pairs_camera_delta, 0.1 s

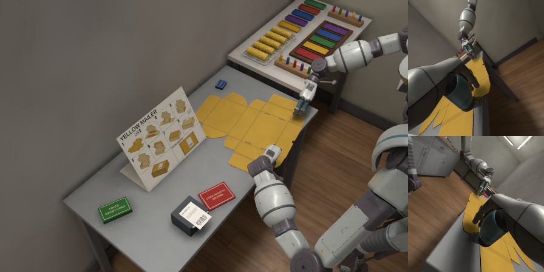R 505 -125 2112, -28 79 55, -47 38 -79, 27, tips 21 35 153, 30 81 154, 6 82 155. L 315 120 1896, 5 35 94, -46 84 -29, 27, tips 21 -34 153, 30 -82 154, 6 -82 155. Base. Camera 1528, 0 -66 -75

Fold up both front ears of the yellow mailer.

R: position x=-5 y=+9 z=-5 rotation rx=+0.0 ry=+0.0 rz=-0.1 grip=+1 thumb thumb_x=+1 thumb_y=-1 thumb_z=+0 index index_x=+0 index_y=+0 index_z=+0 middle middle_x=+0 middle_y=+0 middle_z=+0 | L: position x=+5 y=-6 z=+7 rotation rx=-0.1 ry=+0.0 rz=+0.0 grip=+1 thumb thumb_x=+0 thumb_y=+0 thumb_z=+0 index index_x=+0 index_y=+0 index_z=+0 middle middle_x=+0 middle_y=+0 middle_z=+0 | base forward=+0 left=+0 turn_left=+0.0
